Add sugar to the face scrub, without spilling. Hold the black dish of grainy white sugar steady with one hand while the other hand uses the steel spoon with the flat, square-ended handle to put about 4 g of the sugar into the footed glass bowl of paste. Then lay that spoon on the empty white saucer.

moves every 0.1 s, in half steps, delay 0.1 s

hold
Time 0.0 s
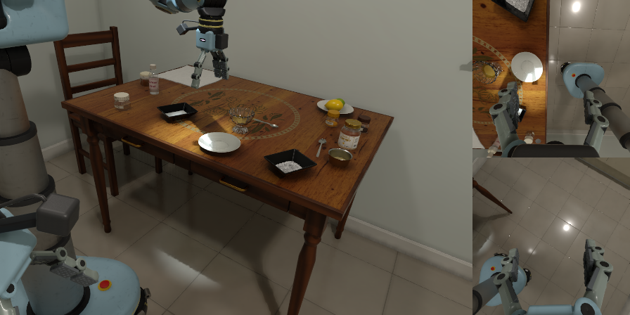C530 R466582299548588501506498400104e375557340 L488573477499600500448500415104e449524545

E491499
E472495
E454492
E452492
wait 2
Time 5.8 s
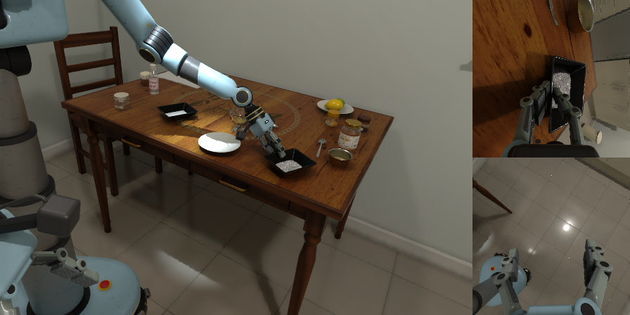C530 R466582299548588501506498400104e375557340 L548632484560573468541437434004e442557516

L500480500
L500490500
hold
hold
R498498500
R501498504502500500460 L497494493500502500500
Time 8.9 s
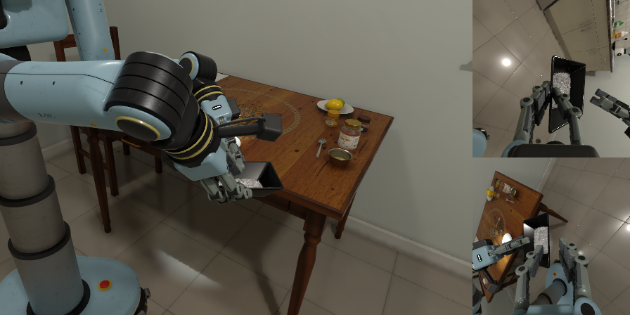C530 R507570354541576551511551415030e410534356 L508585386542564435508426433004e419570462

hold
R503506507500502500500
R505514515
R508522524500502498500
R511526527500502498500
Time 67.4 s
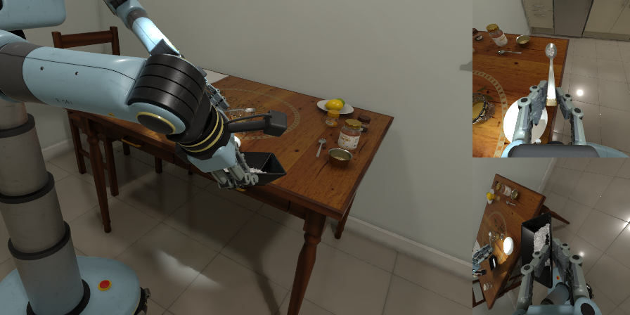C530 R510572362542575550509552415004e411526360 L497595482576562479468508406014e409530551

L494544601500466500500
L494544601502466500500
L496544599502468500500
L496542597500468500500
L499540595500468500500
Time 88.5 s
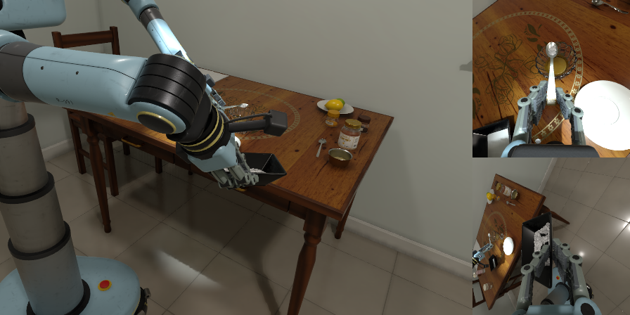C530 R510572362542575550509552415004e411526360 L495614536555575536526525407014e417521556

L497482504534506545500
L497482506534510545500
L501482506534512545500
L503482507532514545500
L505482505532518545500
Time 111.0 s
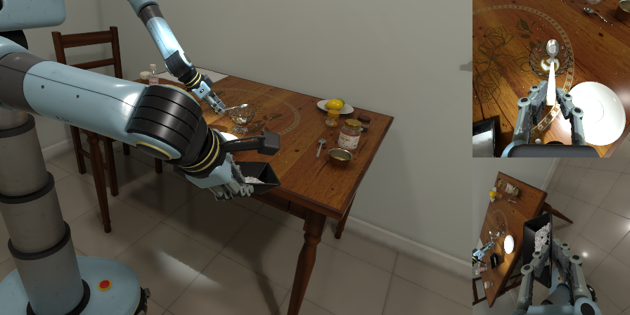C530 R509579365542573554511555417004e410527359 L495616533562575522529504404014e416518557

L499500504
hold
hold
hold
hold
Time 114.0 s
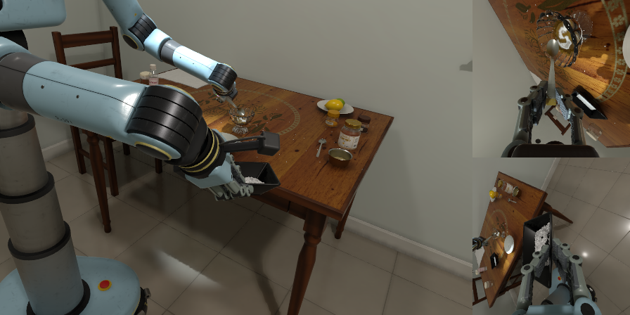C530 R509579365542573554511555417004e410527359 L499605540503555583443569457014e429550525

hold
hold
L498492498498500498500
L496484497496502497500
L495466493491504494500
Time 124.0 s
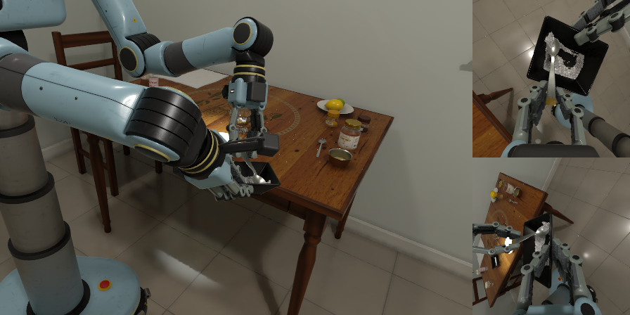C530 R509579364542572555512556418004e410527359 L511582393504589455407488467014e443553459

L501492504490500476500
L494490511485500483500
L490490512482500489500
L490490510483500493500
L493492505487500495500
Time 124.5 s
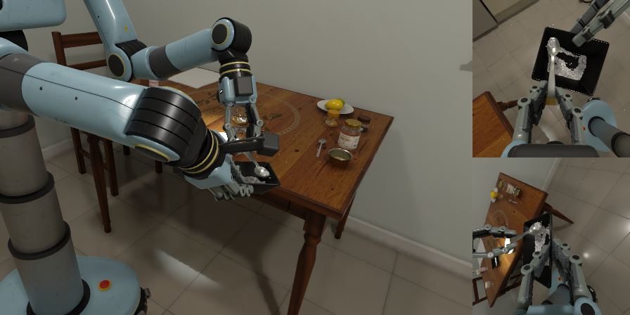C530 R509579365542572555512556418004e410527359 L511579395519582446406500467014e436559466

hold
hold
hold
hold
hold
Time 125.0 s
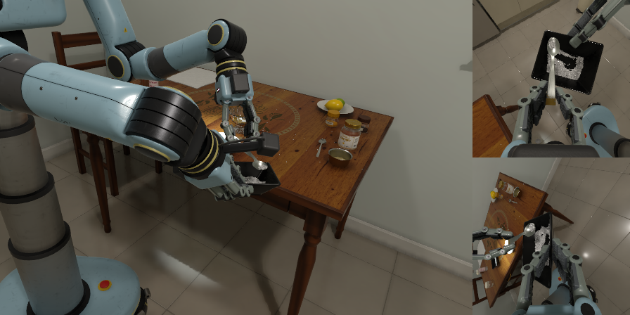C530 R509579364542572555511556418004e410527359 L510579395520580443406500467014e436559468

L499498504498498498500
L499498508497498495500
L495500513496496491500
L494500519494494489500
L492502531491488484500
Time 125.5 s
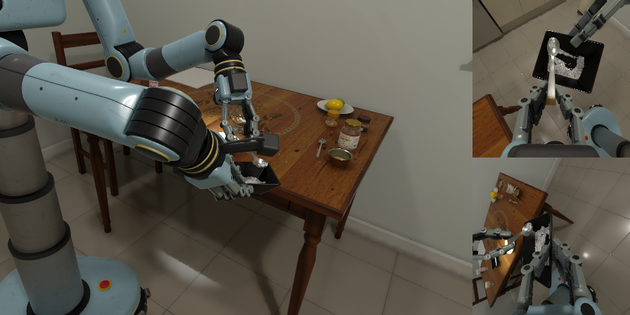C530 R509579364542572555512556418004e410527359 L510579397525577442406503465014e432561472

L490502545491484482500
L484502566495480485500
L480502586496474491500
L477506602499470496500
L476512609500468500500
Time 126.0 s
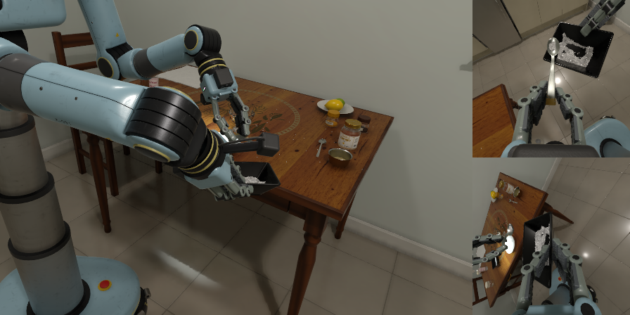C530 R509579364542572555512556418004e410527359 L507579413543570444415511449014e420564492

L475516611500468502500
L478520610502468502500
L478524608501468504500
L480526606501466506500
L481528604501466506500
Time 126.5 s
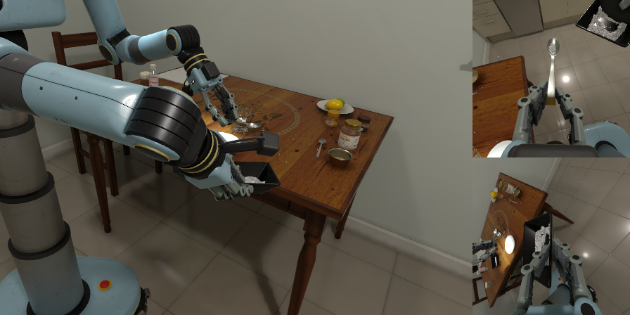C530 R509579365542572555512556418004e410527359 L502583438554572456430510429014e414558516

L481528602501468504500
L483530603501468504500
L483530601501466506500
L485532601501466506500
L486534599501466506500
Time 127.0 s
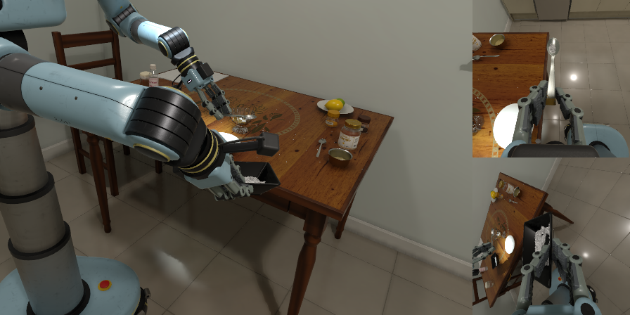C530 R509579365542572555512556418004e410527359 L498591464561575473452507412014e413541541

L488534597499468504500
L488534597499468504500
L490534598499466506500
L492536596499466506500
L495536595500466502500
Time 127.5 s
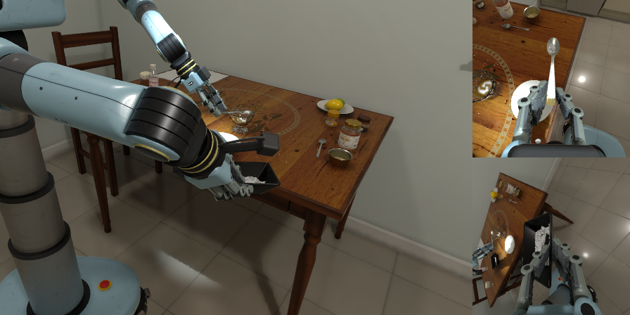C530 R509579365542572555512556418004e410527359 L495599489563577490479505402014e417523554

L495538595500466500500
L495538595500466500500
L497538595500468500500
L498534587502470500500
L498530579502472500500
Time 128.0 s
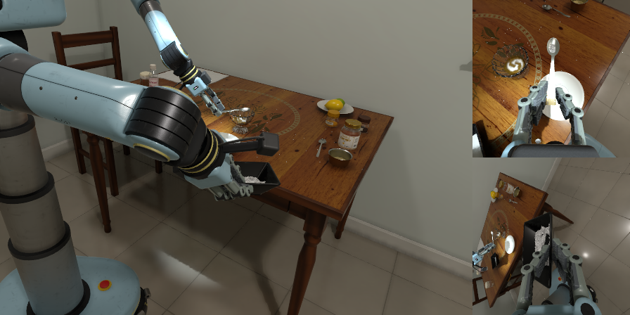C530 R509579365542572555512556418004e410527359 L494610516562578509510504401014e418516558

L500524567500476500500
L501520559500480500500
L501516549500482500500
L501512539500486500500
L499508526500490500500
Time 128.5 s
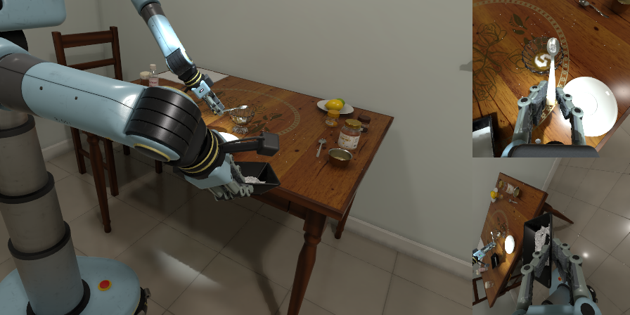C530 R509579365542572555512555418004e410527359 L495616530559578520527504404014e418517558

L499504518500494500500
L500502510
hold
L500498500502500500500
hold
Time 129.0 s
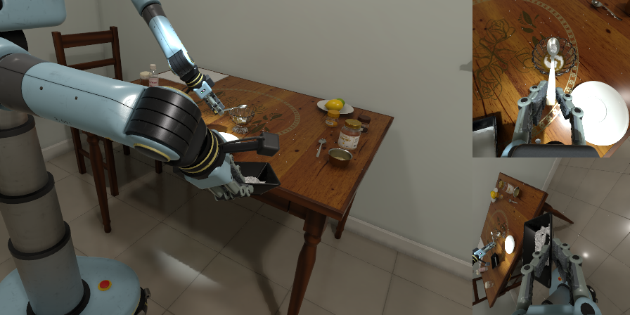C530 R509579365542572555512555418004e410527359 L495617535558578523532504405014e418517558

hold
hold
hold
hold
L498498500502500511500
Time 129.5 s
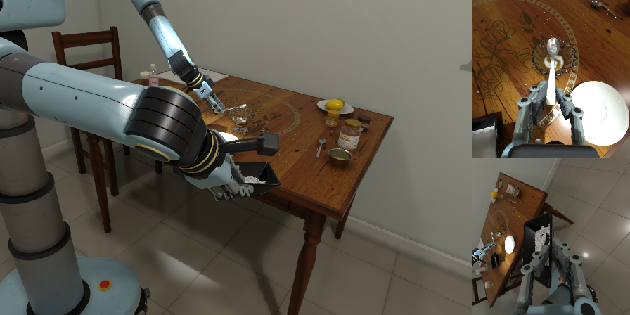C530 R509579365542572555512555418004e410527359 L495617534558578524532505405014e418517557

L496496501505500519500
L496492501506500532500
L495490503509500540500
L497486504514502545500
L499484504516504544500
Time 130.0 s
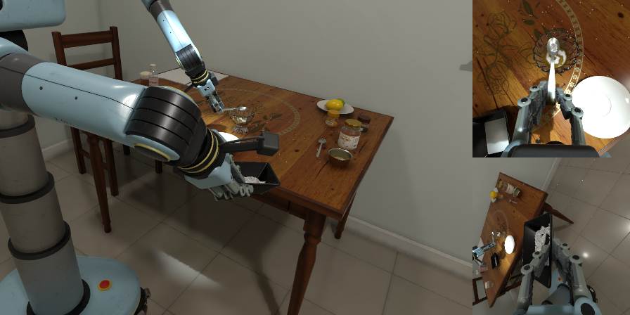C530 R509579365542572555511555418004e410527359 L494616535542587527530515406014e426513558

L501486504519508542500
L501488506523510539500
L501488506526512537500
L501488504526514535500
L503490505526516533500
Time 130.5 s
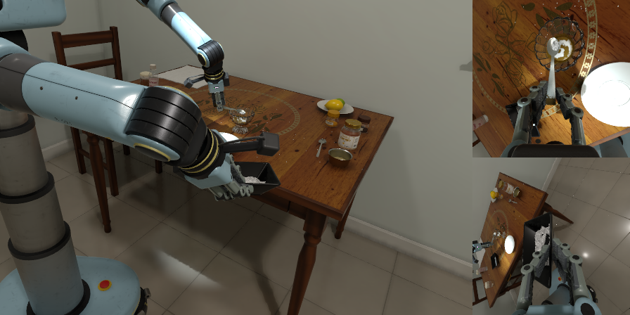C530 R509579365542572555511555418004e410527359 L495612536510589544511543410014e430526549

L505490507529518532500
L505488507529518532500
L505488507529520532500
L505488505529522530500
L507488505529524528500
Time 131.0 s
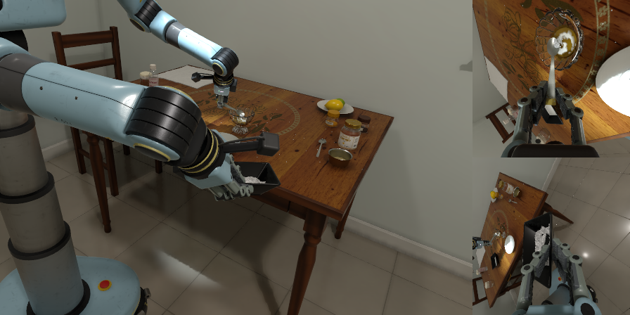C530 R509579365542572555511555418004e410527359 L496610538496579561485560421014e432539537

L509486506530526526500
L509486508528528525500
L509486506526528523500
L507486505527526521500
L506488503521522516500
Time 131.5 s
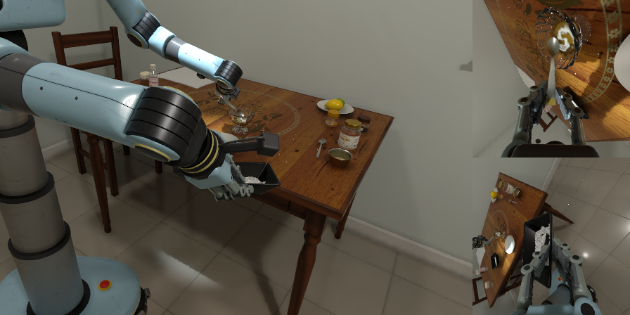C530 R509579365542572555511555418004e410527359 L498607539495561579454569444014e432549525

L504492503514516511500
hold
hold
hold
L498492500498502498500
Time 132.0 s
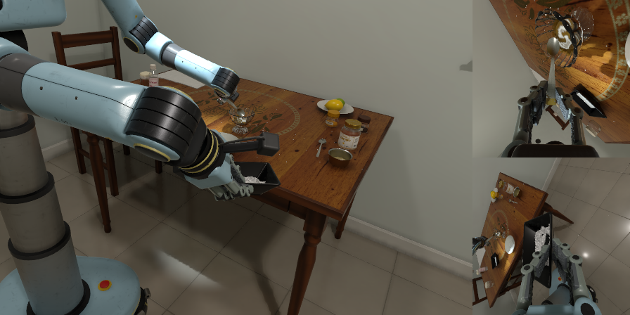C530 R509579365542572555512556418004e410527359 L499605540500552585443570457014e430551521

L496484497495502495500
L493468493490502490500
L489452482482504487500
L487434461475506481500
L483422438467508480500
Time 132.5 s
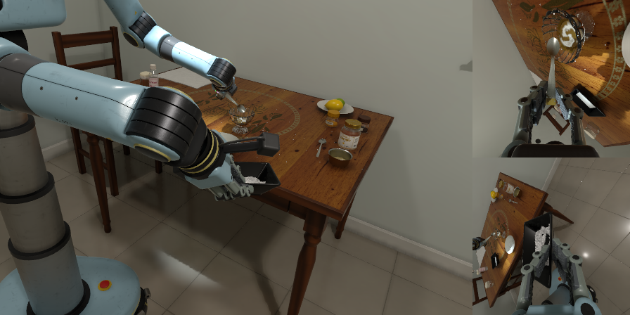C530 R509579365542572555512556418004e410527359 L498600538505558581446570454014e428547529

L481422415463510479500
L482426401463510481500
L485436394462512485500
L488442390461514489500
L488448386461514493500
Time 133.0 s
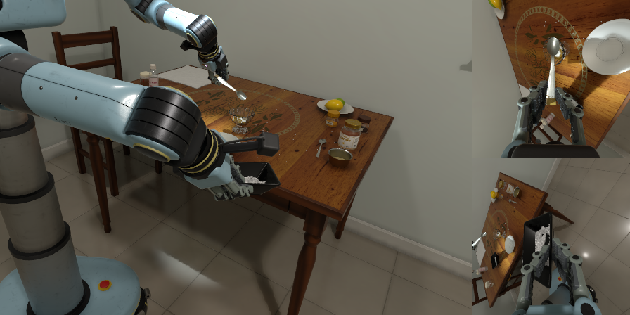C530 R509579364542572555512556418004e410527359 L494581517524577559453563438014e432531545

L492452380462514495500
L496458379462516497500
L498462378460518499500
L501468376459520503500
L503472374458522507500
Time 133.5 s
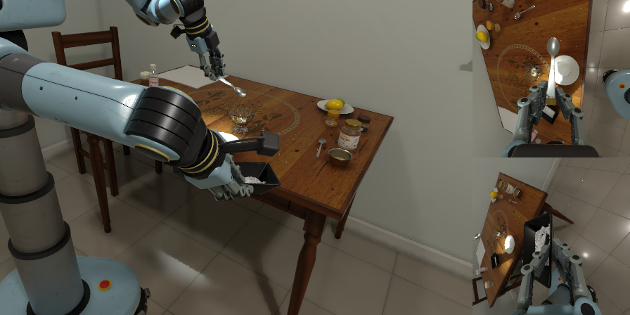C530 R509579364542572555511555418004e410527359 L491569484533591524444539427014e436537537

L505476373458522508500
L506480371457524510500
L508486369457524514500
L510490368458526519500
L513496364460526521500
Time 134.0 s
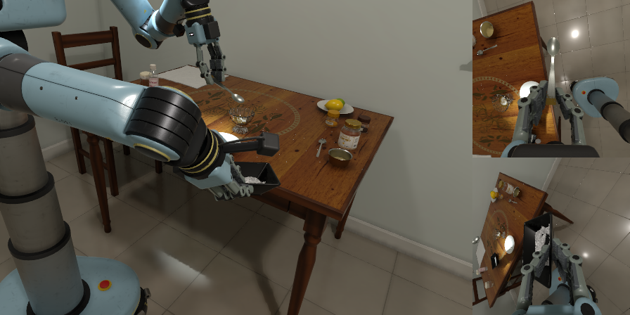C530 R509579365542572555511555418004e410527359 L492564452523596485428507431014e440551514

L513502362461528523500
L515510362465528526500
L516514369470528529500
L515520383478524529500
L515524399485520526500
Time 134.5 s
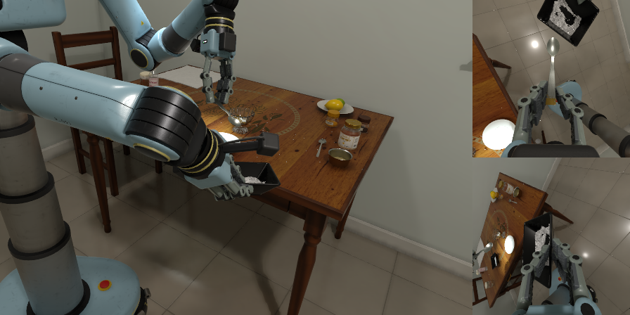C530 R509579364542572555511555418004e410527359 L495566422497590457417474450014e444556488

L509528420492514521500
L506528436497510514500
L502526454502504509500
L501524464505502505500
L498520477506500503500
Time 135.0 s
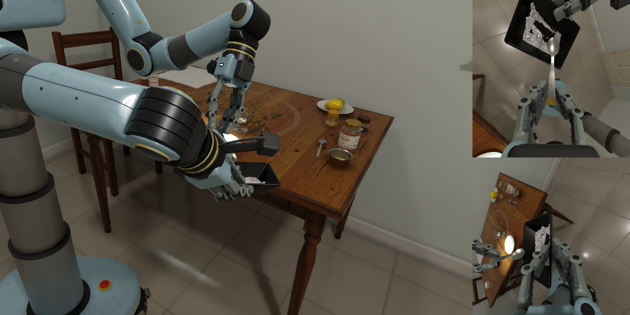C530 R509579364542572555511555418004e410527359 L497574402475586455418456462014e448553466

L499512486
L499506494
hold
hold
hold
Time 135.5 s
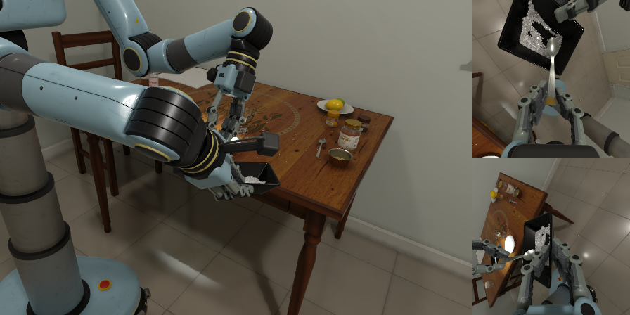C530 R509579365542572555512556418004e410527359 L497577399475586456419457461014e447552463

L498504502499496514500
L496508501500492531500
L498510500499488536500
L502510498500490533500
L511508498500492524500
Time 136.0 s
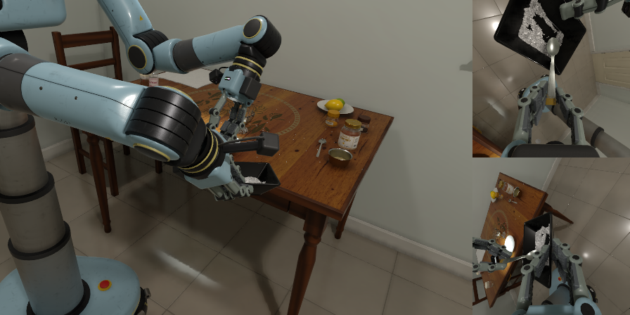C530 R509579364542572555511555418004e410527359 L496578399463581455429444457014e451550464

L520504500501496514500
L529502499
L530500502
L529500499498498498500
L527502497497500495500
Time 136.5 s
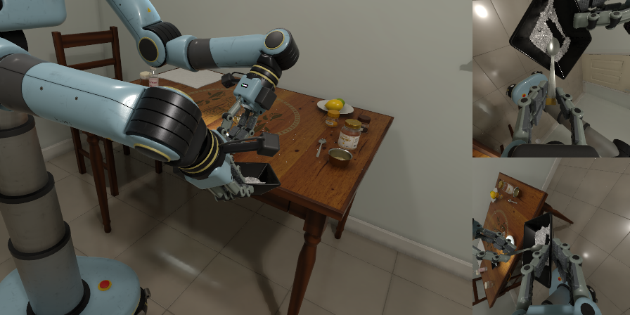C530 R509579364542572554511555418004e410527359 L502580399454576454438436455014e458544462

L523504494495500493500
L522504490494500489500
L515502484497502485500
L508498481501506482500
L503498484504508476500
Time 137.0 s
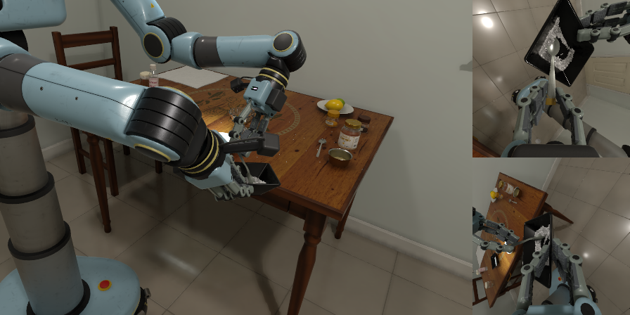C530 R509579365542572555511555418004e410527359 L508581397459578452433439458014e461542461

L502500488503508472500
L501504494502508466500
L503506496503508464500
L502506498503508462500
L504502499505508462500
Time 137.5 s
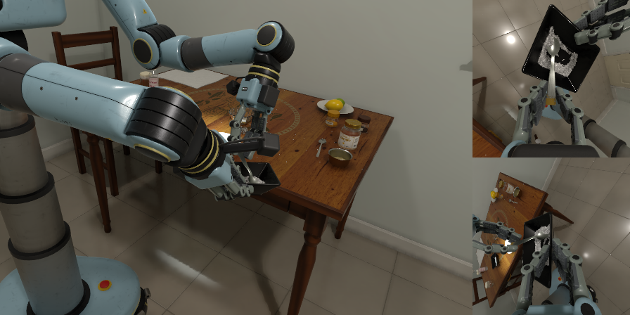C530 R509579365542572555512556418004e410527359 L509582394478587456417459462014e454546458

L506500499505508462500
L509498498505508462500
L508498499507506463500
L509496498507506461500
L509496498507506461500
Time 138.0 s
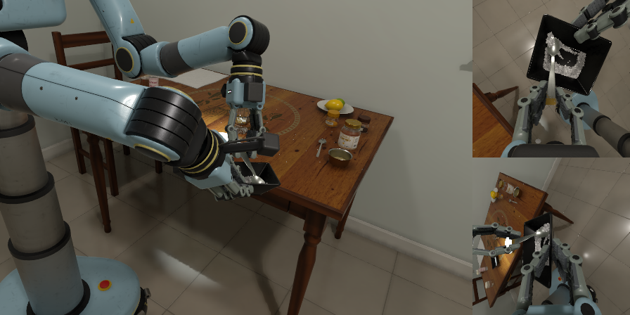C530 R509579364542572555512556418004e410527359 L511582394505592460406490467014e444552457

L507498497507504465500
L502496502496502475500
L497492506486500487500
L494490509477498502500
L490488510472498511500
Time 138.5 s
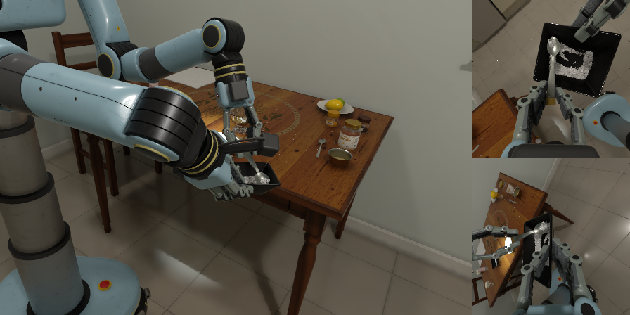C530 R509579364542572555512556418004e410527359 L512581394527587459406514469014e434557457

L490490508475498512500
L493492507482500509500
L496494501491500506500
hold
hold
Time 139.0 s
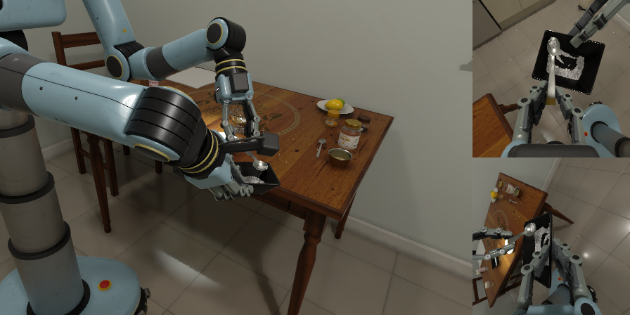C530 R509579365542572555512556418004e410527359 L510578395521581445406501467014e435559467

hold
hold
hold
L500500502
hold
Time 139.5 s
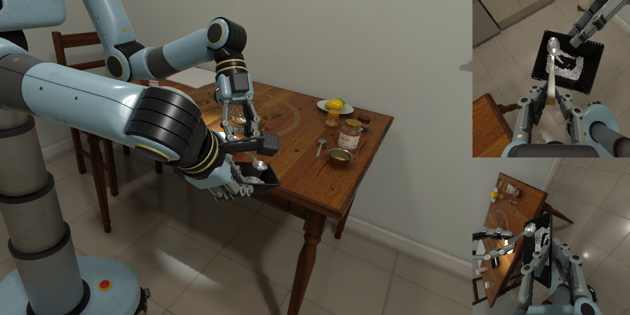C530 R509579364542572555511556418004e410527359 L510579395520581445406501467014e436559467

L500500502
hold
hold
hold
L497500504499500496500
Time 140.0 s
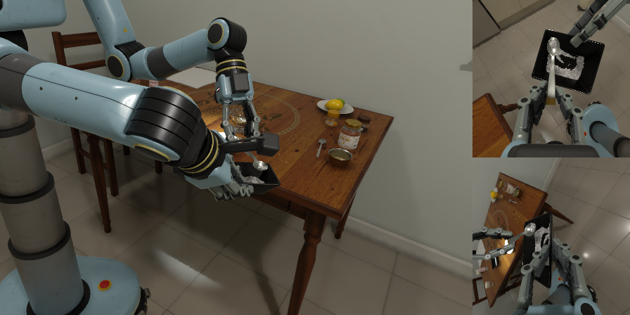C530 R509579364542572555512556418004e410527359 L510579395520581445406501467014e436559467

L497500506497498493500
L496500511494496491500
L497500514492494488500
L494504521490492486500
L492504531491490482500
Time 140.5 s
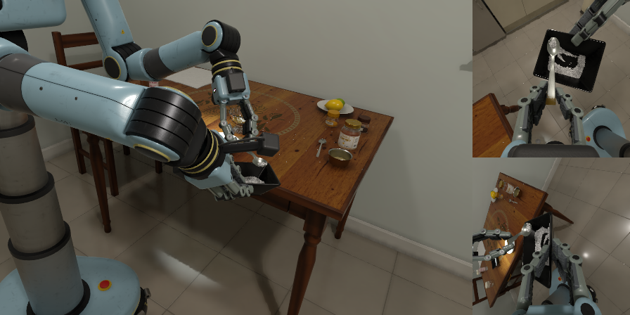C530 R509579364542572555512556418004e410527359 L510579397526577442407505464014e432561470

L487504550491484482500
L483502570493478484500
L480504588494474489500
L478506600499470496500
L476512605500468500500
